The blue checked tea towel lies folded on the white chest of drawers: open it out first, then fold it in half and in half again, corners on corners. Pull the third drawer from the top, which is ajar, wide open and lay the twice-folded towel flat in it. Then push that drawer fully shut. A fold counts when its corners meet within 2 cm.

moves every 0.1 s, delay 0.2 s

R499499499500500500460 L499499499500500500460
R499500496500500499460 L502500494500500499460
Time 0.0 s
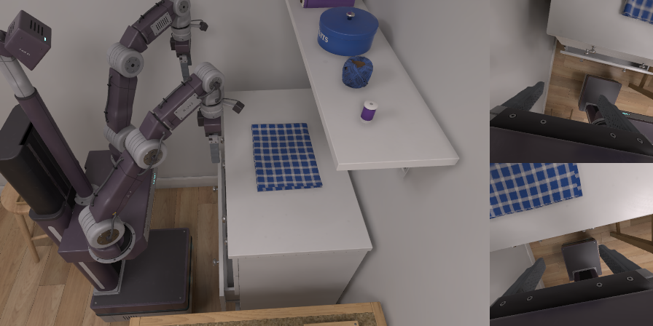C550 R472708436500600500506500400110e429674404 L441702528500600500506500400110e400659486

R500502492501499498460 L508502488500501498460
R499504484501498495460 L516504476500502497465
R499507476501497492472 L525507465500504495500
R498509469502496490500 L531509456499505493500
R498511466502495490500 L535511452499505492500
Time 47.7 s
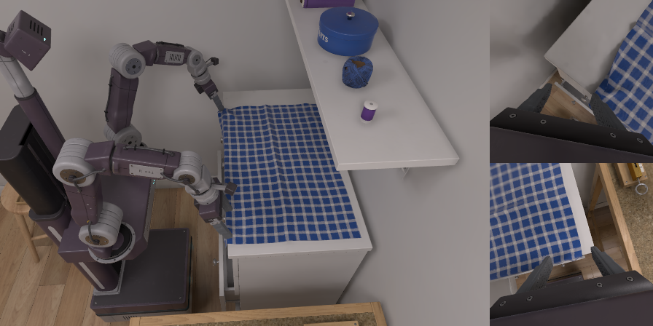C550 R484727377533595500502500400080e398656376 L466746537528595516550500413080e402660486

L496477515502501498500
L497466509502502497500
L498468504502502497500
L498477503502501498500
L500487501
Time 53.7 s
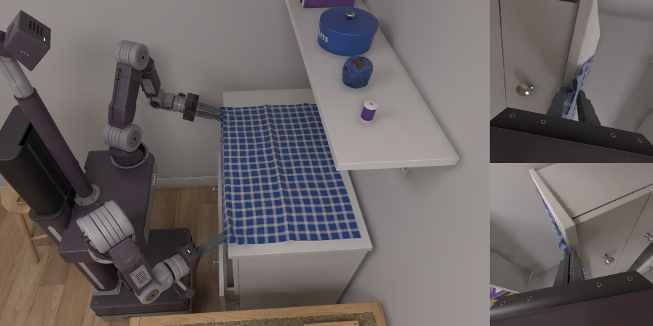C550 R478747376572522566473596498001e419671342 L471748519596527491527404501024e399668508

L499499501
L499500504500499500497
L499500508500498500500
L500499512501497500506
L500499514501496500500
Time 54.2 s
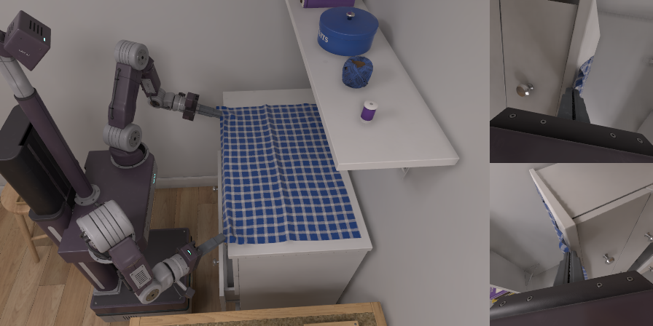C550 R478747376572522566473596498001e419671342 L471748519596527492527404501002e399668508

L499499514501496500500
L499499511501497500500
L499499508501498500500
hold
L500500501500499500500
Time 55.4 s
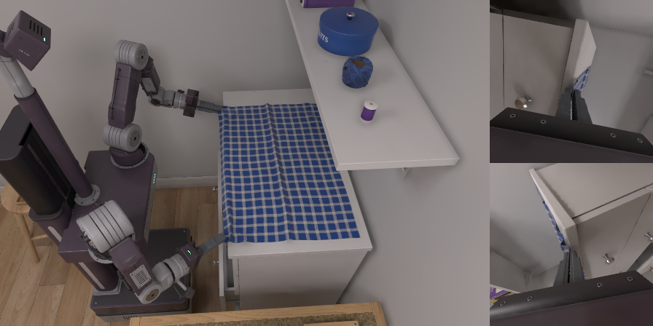C550 R478747376572522566473596498001e419671342 L471747527596527499527404502006e398669508

R491498499501498501500
R492499500501497501500
R494499500
hold
hold
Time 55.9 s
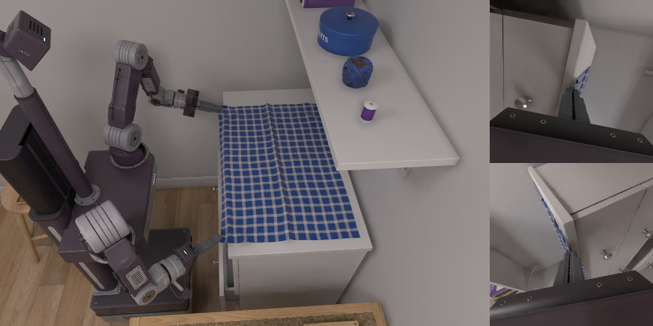C550 R475747376571522568472596498001e417670342 L471747527596527499527404502002e398669508

hold
R500500500500500500510
R500500499500500500508
hold
hold
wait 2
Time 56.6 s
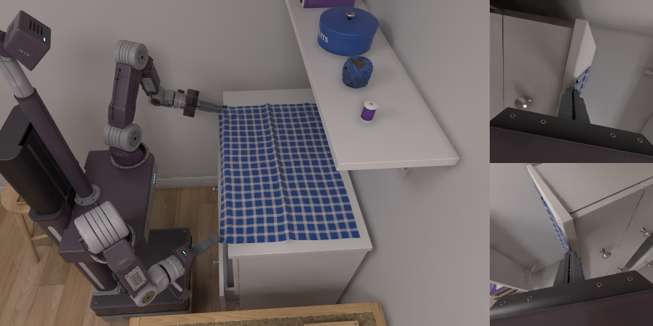C550 R474747376570522568472596498001e417670341 L471747527596527499527404502002e398669508

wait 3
R502500501
R505500501500501499500
R508501501499502499500
R508501501499502500500
R506500501
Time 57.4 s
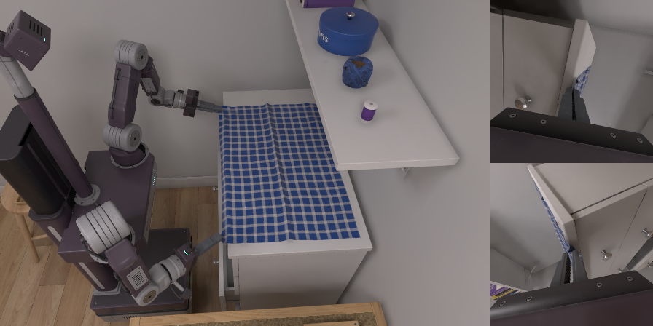C550 R476747376571521567473596498007e418671342 L471747527596527499527404502002e398669508

R504500500500501500500
hold
hold
hold
R496503500500499501540
R492508500501498502500
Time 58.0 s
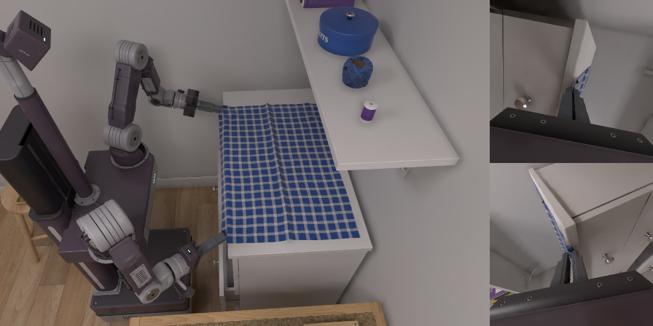C550 R478747377572522566472596498007e419671343 L471747527596527499527404502002e398669508

R490511499501498502500
R490510499500498502500
R494506500
hold
hold
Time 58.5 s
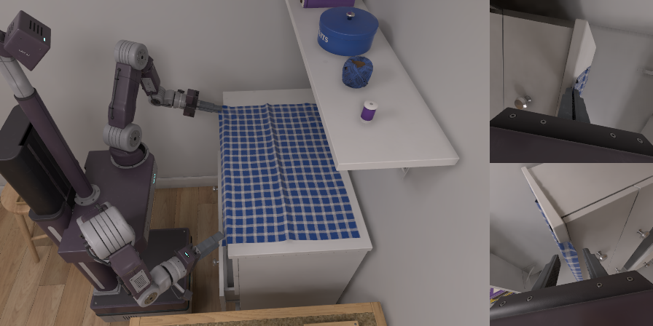C550 R475751376570523568470595498047e419673339 L471747527596527499527404502002e398669508

hold
hold
R507498501500501499500
R514497502500503499500
R518497502500502499500
R517497501
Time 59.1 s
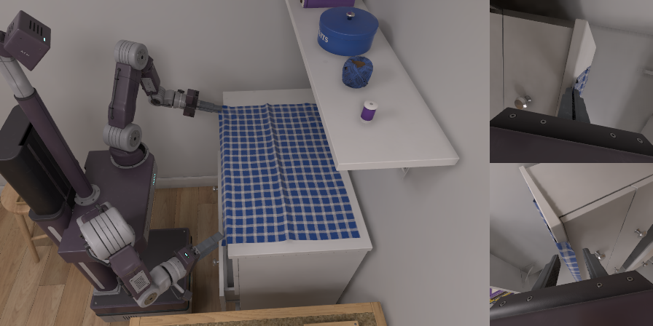C550 R476751377570523567470595498047e421673340 L471747527596527499527404502002e398669508

R512495500
R506492500
R498491500
R492493500
R490495499
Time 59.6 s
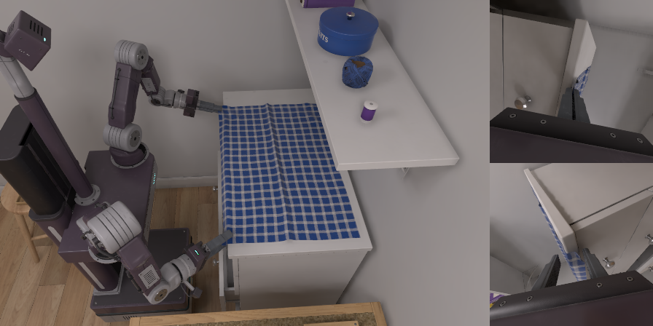C550 R483749377571523567471596498047e422672343 L471747527596527499527404502002e398669508

R491496499
R494497499
hold
hold
R500500500
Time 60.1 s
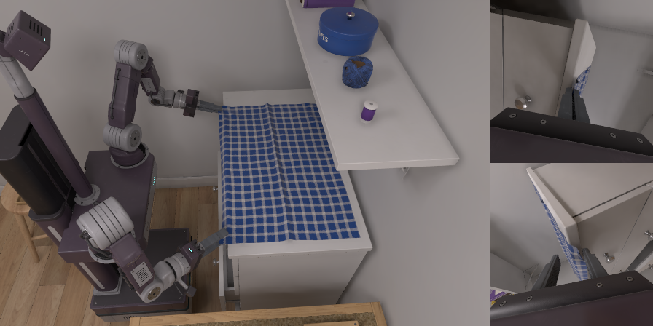C550 R479747377571523566471596499047e419670344 L471747527596527499527404502002e398669508

hold
R500500500499500500460
R500500500499500500460
R500499500500500500460
R499499500500500500479
hold
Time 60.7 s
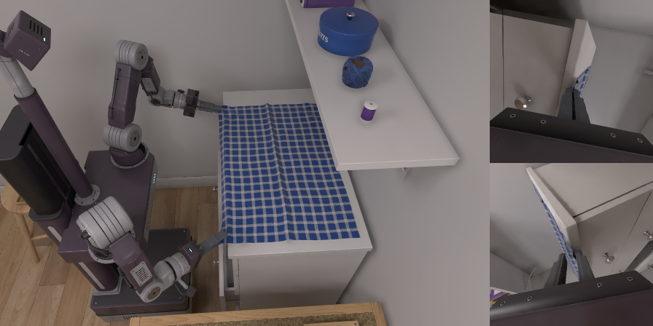C550 R479747377571523566471596498007e419670344 L471747527596527499527404502002e398669508

R500500500
hold
hold
hold
R500492499500501502500 L500492499500500502500
R501482498500501504500 L500482499500500505500
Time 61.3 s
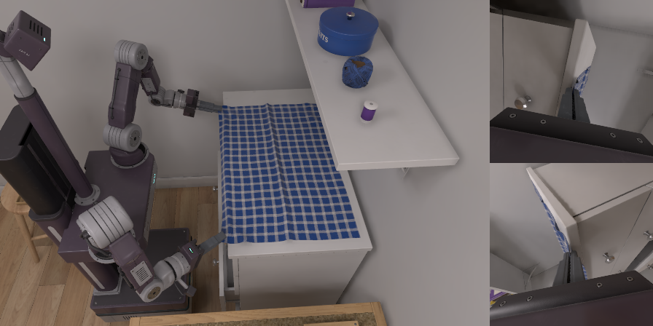C550 R479747377571523566471596498002e419670344 L471747527596527499527404502002e398669508

R501467498499501506500 L501467498500500507500
R502455497499501508500 L502455497499500508500
R502448497499502509500 L503448497499500509500
R502445497500502508500 L502445498500499509500
R501444498500501507500 L501444499500499508500
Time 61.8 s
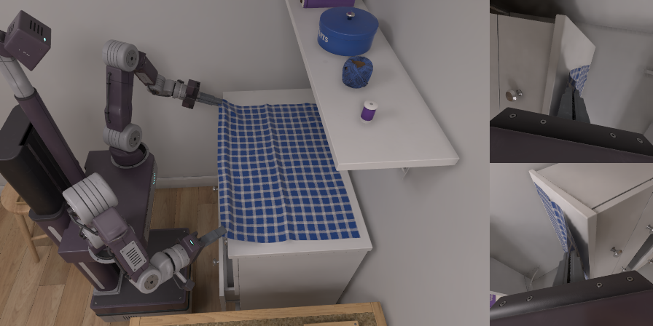C550 R480734376570531565462592497002e407660357 L472735526593536499536407502002e393659492

R499444498500501506500 L499444498499500506500
R497444499500501504500 L497445499499500504500
R496445500500501502500 L496445500499499502500
R496445500500501501500 L495445499
R496444499 L495445499500499500500
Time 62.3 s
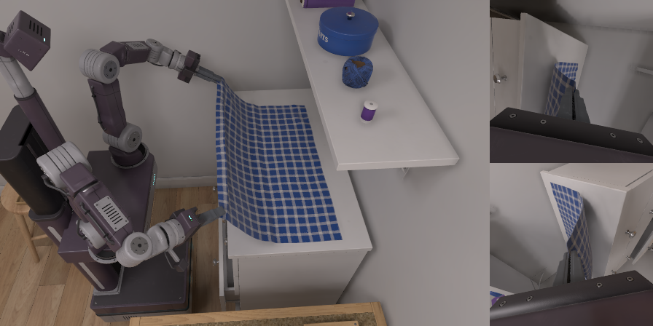C550 R479705375567541562450587496002e391655374 L472705526587549500549413502002e385655471

R495444499500501499500 L496445499500499499500
R495445499 L495445500500499498500
R493445500501501498500 L493445500501500497500
R491446499501501498500 L491446499501500496500
R488446499500501497500 L489447499500499495500
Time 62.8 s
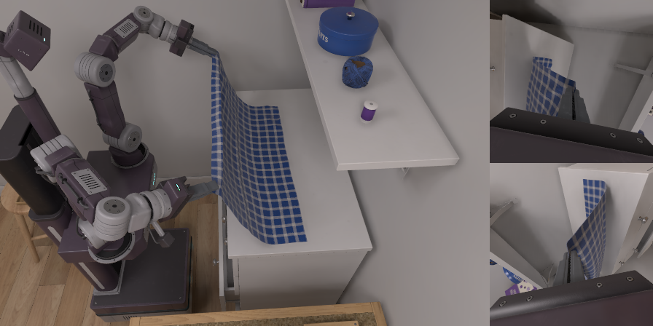C550 R476673375568542559450586496002e386655379 L468673525587549502549413503002e383655468

R487447499500501496500 L487446499500499495500
R486447498501501496500 L486446499501499495500
R486447498501501496500 L486447499501499495500
R485452498501501495500 L486452499500500494500
R484462498500501495500 L485461499500500495500
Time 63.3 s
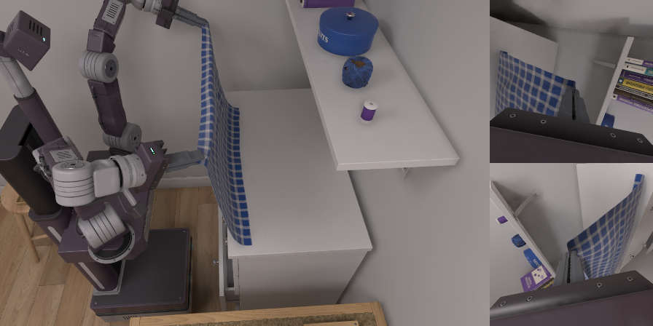C550 R469644375572539557454589497002e390655375 L461645525590543505542409502002e385656476

R485481498500501496500 L484481500500501497500
R488501498501500497500 L487501500
R497516498 L497516500
R509524499 L509523500499501500500
R524522500500499500500 L524521501
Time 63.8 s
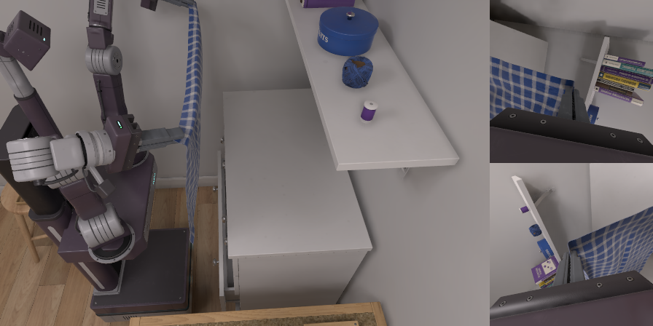C550 R461633374576534555460592498002e389655377 L453634525593538505537407502002e385656478

R536514501500498500500 L536514503500501501500
R545507502500498500500 L545506503
R551502502501499499500 L550501503500501499500
R552500502501499498500 L552499503
R552499502501499498500 L552499504500501498500
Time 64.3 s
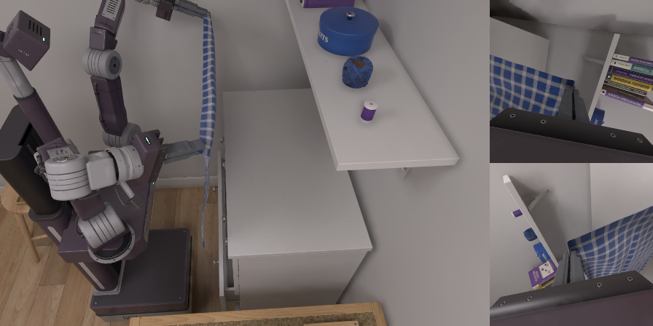C550 R477641375574534558460592497002e393655372 L469642525592539502539408502002e389656480

R552500503501499498500 L551500504500500497500
R551502503502499498500 L550502504
R546510502502499498500 L546509503500501498500
R540519501 L541518503
R534529501 L533528503
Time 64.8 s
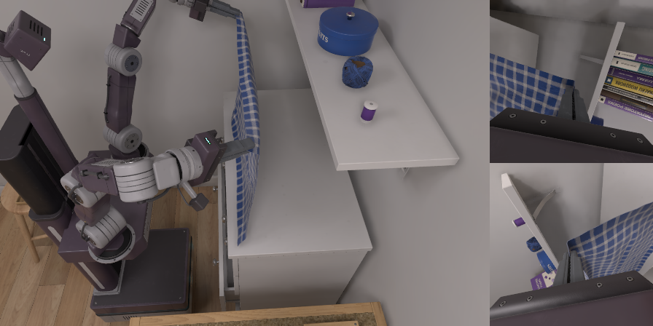C550 R502642377573532560462592497002e409659363 L494643527593537502537407502002e400660489

R529536501500500500500 L528536502499500500500
R525542500500499500500 L525542502
R525545500500499501500 L524544502500500501500
R524546500500500502500 L523546502500500502500
R522547501500500503500 L521547501499500503500
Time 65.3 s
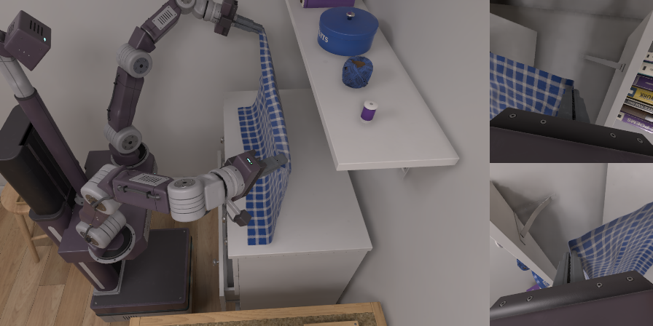C550 R520659378572531562463593497002e418663361 L512659528593536500536407502002e406662490

R518548501500500503500 L518549501499500503500
R514549501500500503500 L514549501500500503500
R509549500500500503500 L509549501500500504500
R503548499500500504500 L503549500500500504500
R492546499499500504500 L492546500500500504500
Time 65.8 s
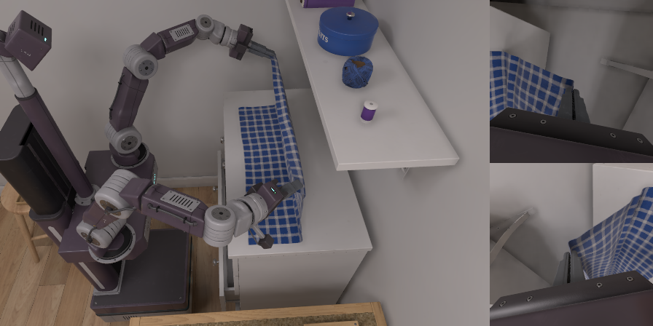C550 R531685379570534563459591498002e424666361 L523685529591541499541409502002e411664490

R481543498499500505500 L480543499499500505500
R470538497499500505500 L469539498499500505500
R463536497499499505500 L463536497500500505500
R459534498500499505500 L460535497500500505500
R458533498500499504500 L459534497500501504500
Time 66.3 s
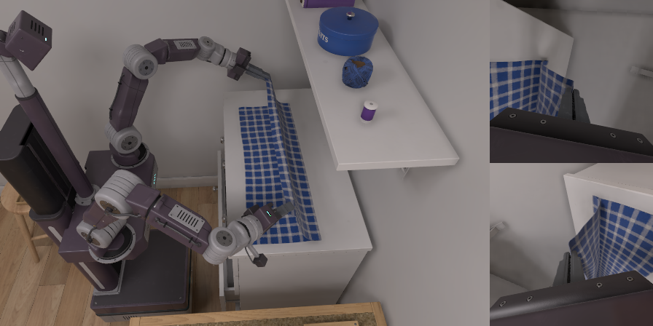C550 R526709378568538562453588498002e423666360 L518709528588547499547412503002e409663490

R459531498499499503500 L459531497500501503500
R462527498 L461528497
R470520498500500502500 L470521497499500502500
R480513498500500502500 L481513498499500502500
R490507499 L491506499
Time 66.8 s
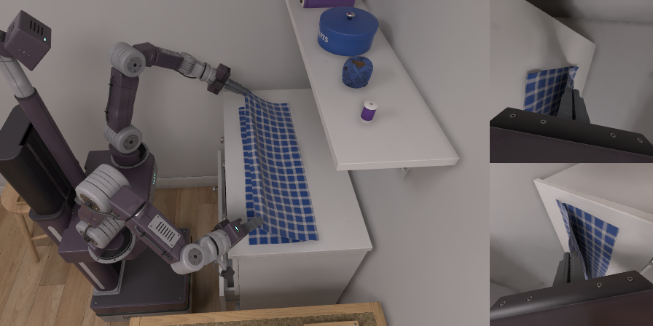C550 R505726377566542562449586497002e414661361 L497727527586551499551414503002e400660488

R497502500500499501500
hold
hold
hold
hold
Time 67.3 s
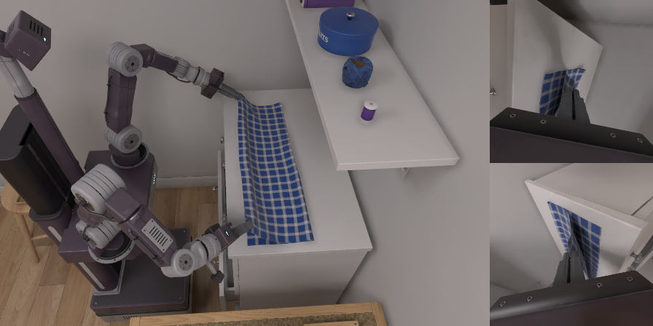C550 R500730377565543563447585497002e413661360 L492730527585553499553415503002e399659487

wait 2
R505494500 L505494500
R511487500 L512487501
R520478500500500499500 L523478501500500499500
R528470501501500498500 L531471502
R532466502501499497500 L535466502501500498500
R533465502 L536464502501500497500
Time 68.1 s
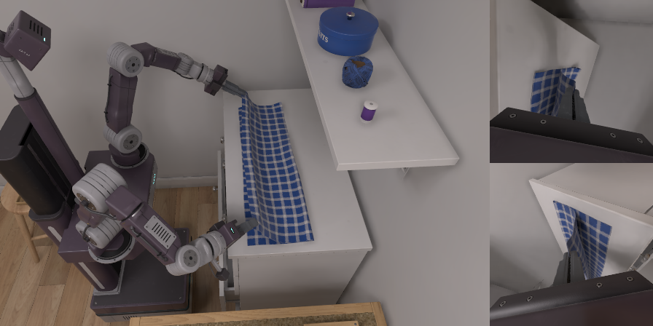C550 R504725377565543563447585497002e414661361 L497725527585552499552415504002e400660487

R533464501501500497500 L535463502500500496500
R533462501501500496500 L534462502500500496500
R533461501501501496500 L534461502500500496500
R532462502501501496500 L533462502
R531466502 L531466502500500497500
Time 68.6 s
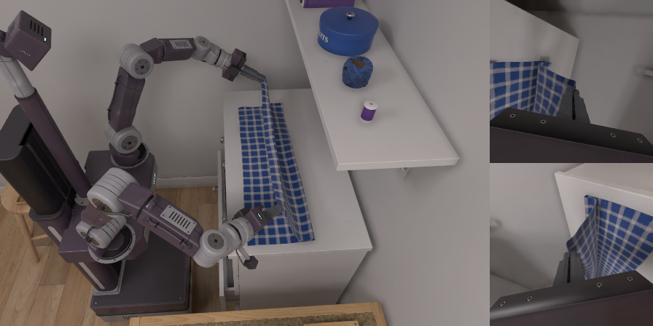C550 R522706378565540564450587496002e422665360 L516707528587549498549413503002e408663489

R529474502501500497500 L529473502
R523492501 L522491501500500497500
R515511500 L515510501
R506524499500501500500 L506524501500500500500
R498531499500501501500 L498532500
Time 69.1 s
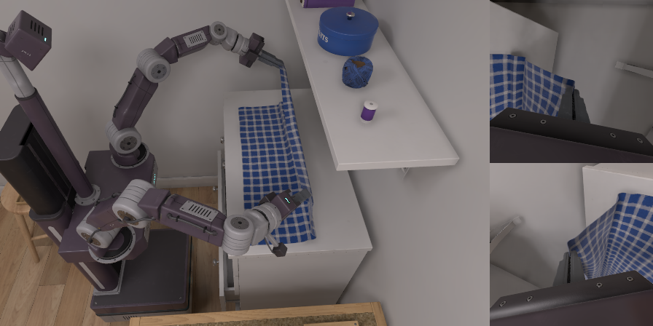C550 R539694379567537565454589497002e434674358 L533695529589546498546411503002e420671495

R488534499500500502500 L488534499500500502500
R479534498499500503500 L478533499500500503500
R470532498499500504500 L469532498500500504500
R465530498 L464531497
R463530497500499503500 L464530497500500503500
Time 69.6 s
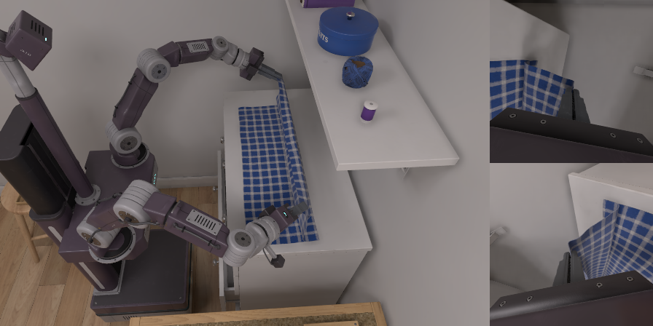C550 R536709378567538564452588498002e432672358 L530710529588548498548412503002e418669494

R464530497500499503500 L465529497500500503500
R466528498499499503500 L466529497500500503500
R468526498499499503500 L468527498
R475520498 L475520498500500502500
R483513499 L483513498
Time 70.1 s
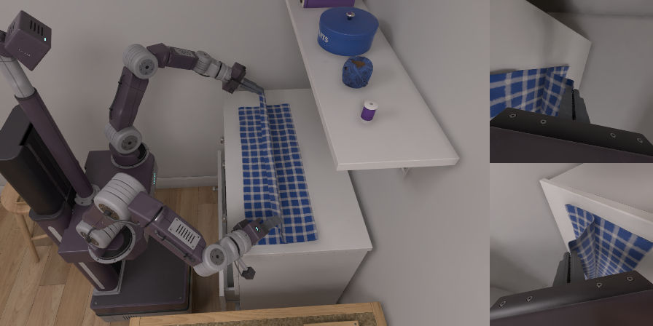C550 R518725377565541564449586497002e423666359 L512726528586551499551414503002e409664491

R491506499 L492506499500501502500
R497502500500500501500 L497502499
hold
hold
hold
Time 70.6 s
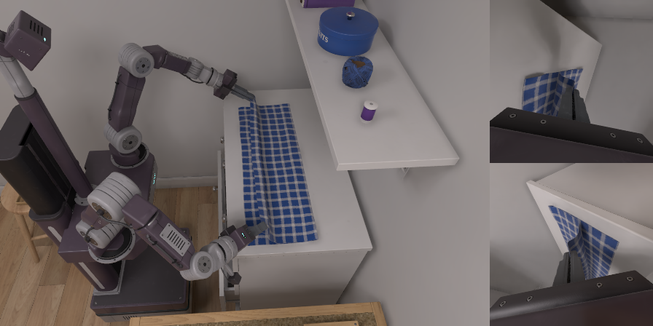C550 R510732377564542564447585497002e421665358 L504732527585553498553415503002e407663491

hold
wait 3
R494503499 L495503500500500499500
R489508498500500499500 L490508500
R484514498500500498500 L483514499500500498500
R480518498500500497500 L479518498500500497500
